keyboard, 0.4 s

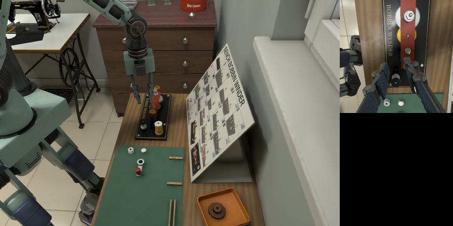R -119 593 752, 0 100 0, 99 0 17, 31. Base. Camera 1512, -3 67 74, 100 4 0

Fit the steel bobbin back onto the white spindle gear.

> a23 f17 s82 e7
